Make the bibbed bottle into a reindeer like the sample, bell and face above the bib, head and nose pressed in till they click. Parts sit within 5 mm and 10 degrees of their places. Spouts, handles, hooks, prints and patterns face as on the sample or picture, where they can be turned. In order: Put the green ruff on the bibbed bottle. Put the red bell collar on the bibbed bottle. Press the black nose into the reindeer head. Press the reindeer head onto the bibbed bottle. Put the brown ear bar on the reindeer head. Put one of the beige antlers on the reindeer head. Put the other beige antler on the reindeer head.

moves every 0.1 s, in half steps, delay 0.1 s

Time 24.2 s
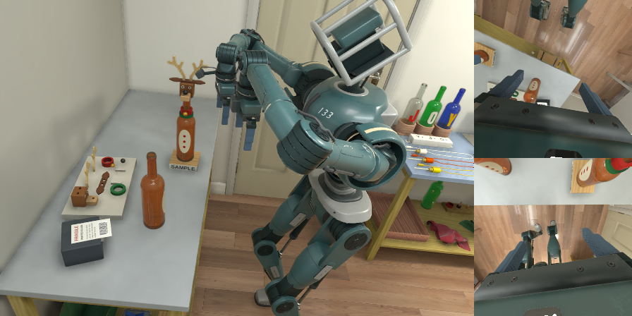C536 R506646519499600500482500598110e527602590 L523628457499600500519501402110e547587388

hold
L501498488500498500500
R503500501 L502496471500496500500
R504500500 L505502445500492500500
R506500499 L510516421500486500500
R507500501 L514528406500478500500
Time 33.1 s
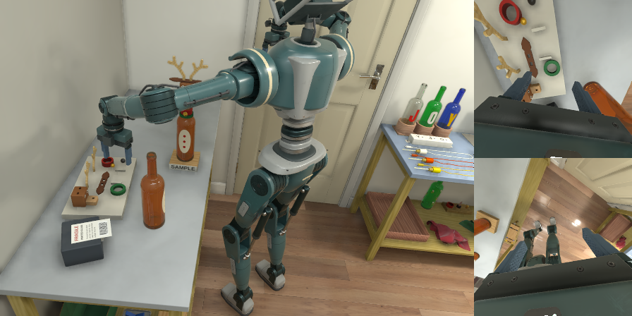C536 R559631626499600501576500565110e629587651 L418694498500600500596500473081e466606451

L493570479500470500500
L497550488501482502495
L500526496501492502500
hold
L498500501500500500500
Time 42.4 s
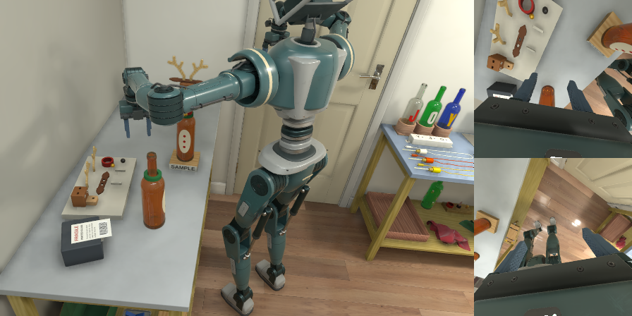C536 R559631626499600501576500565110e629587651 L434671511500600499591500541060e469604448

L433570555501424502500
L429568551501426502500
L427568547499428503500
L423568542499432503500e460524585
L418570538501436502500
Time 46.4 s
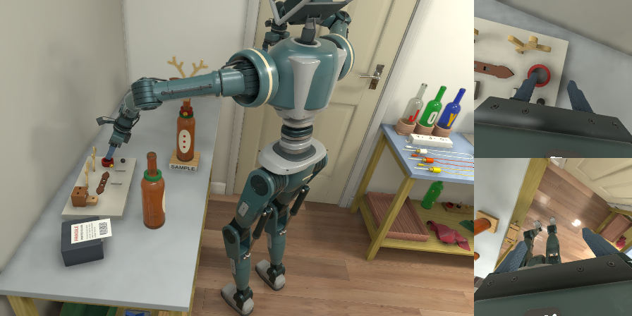C536 R559631626499600501576500565110e629587651 L395715539463593496491500600060e449619491

L498490477503504463500
L500490476503504463500
L501490478501502464500
L501492484501504469500
L502496490502502481500
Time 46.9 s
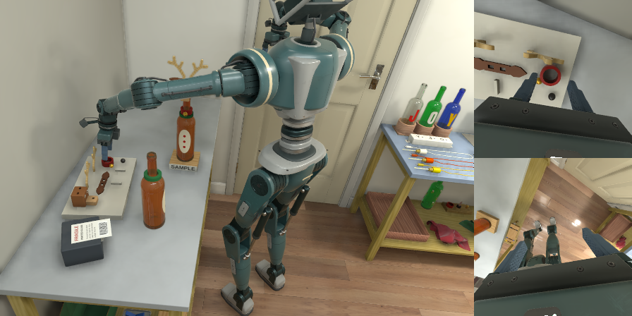C536 R559631626499600501576500565110e629587651 L395712534492600499494500600060e449620493

hold
hold
hold
L500510500498512501500
L500520500500522500500
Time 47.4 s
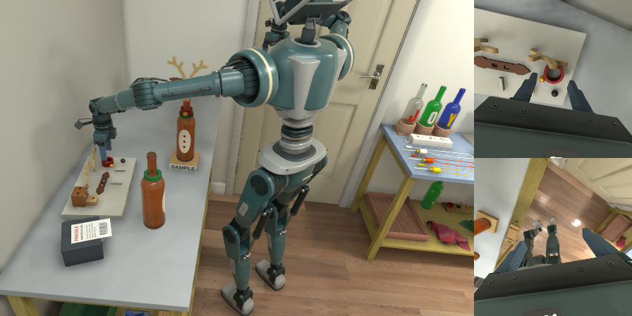C536 R559631626499600501576500565110e629587651 L395712533500600500495500600060e449622495

L501536502500522500500
L499544503500514500500
L501542502500508500500
L500530500
L500516500
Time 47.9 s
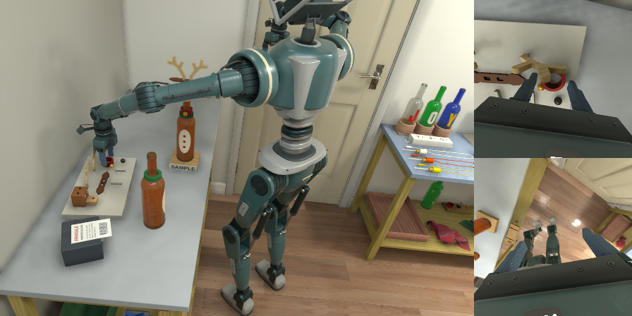C536 R559631626499600501576500565110e629587651 L395720533500600500509500600060e450627499

hold
hold
L500498500500500500495
hold
L499500498500500500495
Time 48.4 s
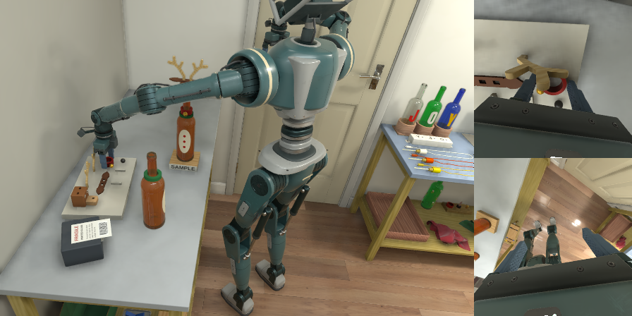C536 R559631626499600501576500565110e629587651 L395722533500600500509500600055e450628500

hold
L500500500500500500495
hold
L500500500500500500495
hold
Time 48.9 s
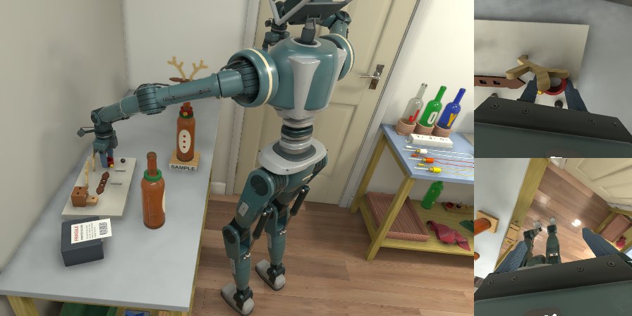C536 R559631626499600501576500565110e629587651 L395722533500600500510500600046e450628500

L500496500500500500495
L500480500
L504456498500498500500
L516432492500492500500
L530414484500486500500
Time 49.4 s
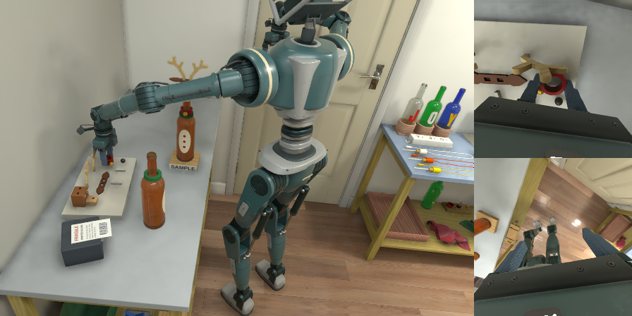C536 R559631626499600501576500565110e629587651 L396716533500600500508500600046e449622494

L544406475499482498500
L553408471499478498500
L557414467499476498500
L560418463499474498500
L563420460499474498500
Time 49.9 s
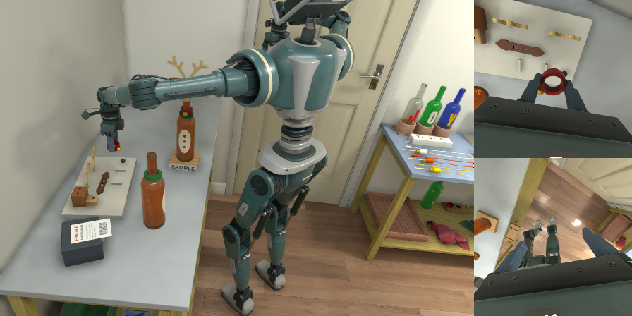C536 R559631626499600501576500565110e629587651 L407695527499600500492500600046e452611475

L566422456499472498500
L566426452501472497500
L567428449500470500500
L566430447500470500500
L566434443499470498500e564498433
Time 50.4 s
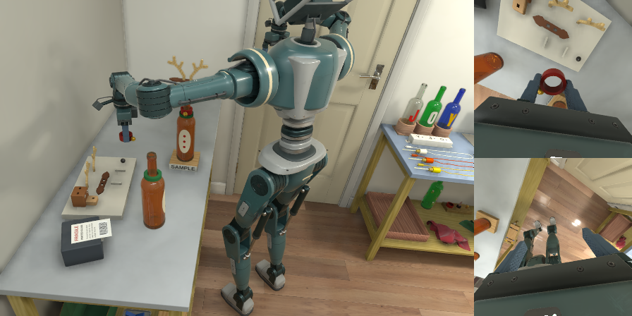C536 R559631626499600501576500565110e629587651 L424675515499600500468500595046e463605454

L566436439501470497500e569504435
Re501502502 L567440436499470498500e575508439
L566442432499472498500
L562448429499474498500
L559452422499476498500
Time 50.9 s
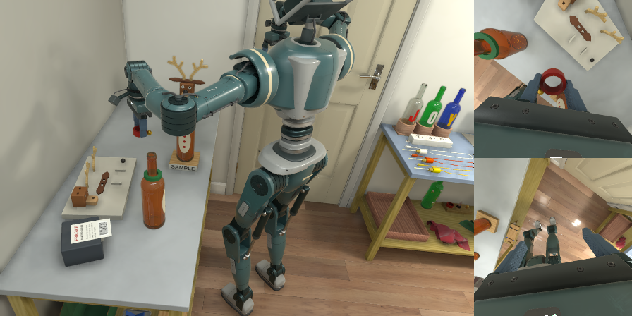C536 R559631626499600501576500565110e629588651 L443658498499600500443499582046e487605434

L557454419499476498500e597510457
L554462416501478497500e602498464
L548468418501482497500e601486471
L534478431499486498500
L523486450499490498500
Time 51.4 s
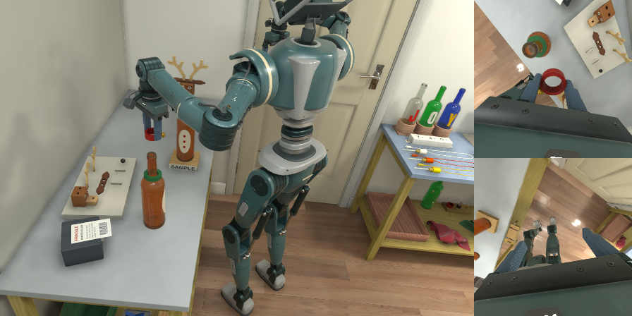C536 R559631626499600501576500565110e629588651 L457648477500600500428500569046e512604426

L510494473
hold
hold
L500500500
L501502497
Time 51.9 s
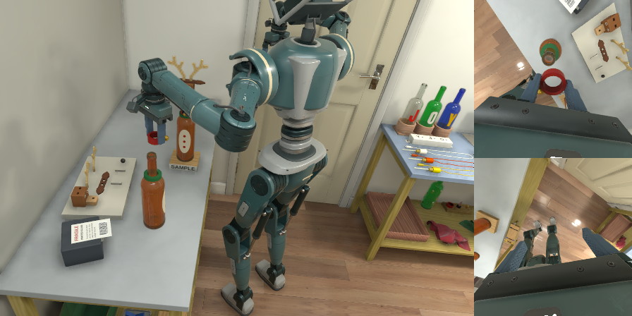C536 R559631626499600501576500565110e629588651 L459647472501600500426500567046e515604426

L497508484498492501500
L493516470498484501500
L492522464501480502500
L491524467501482502500
L494524478500488500500
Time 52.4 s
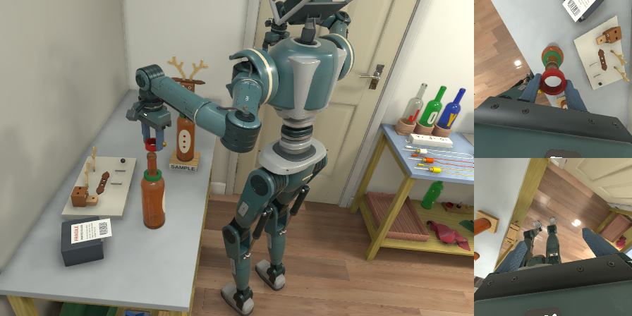C536 R559631626499600501576500565110e629588651 L458650466500600500419500559046e518604425

L498524490
L500526496e504510500
L499530498e502510499
Re502496499 L500548500e503512501
L500564500e500514500
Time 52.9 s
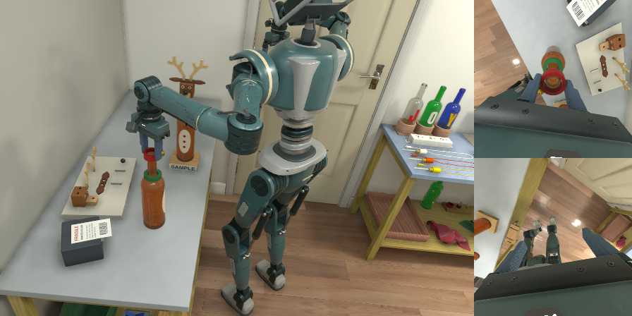C536 R560631626499600501576500565110e629588651 L457658464500600500417500556046e520605425

L500566500e501512502
L502560499e500510500
L501540502e498506501
L502530499
L498512501
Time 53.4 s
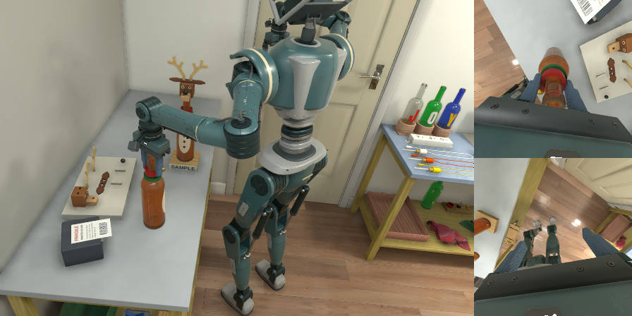C536 R559631626499600501576500565110e629587651 L457672464500600500417500556046e520608425

hold
hold
hold
L500502500500500500511
hold
L500502500
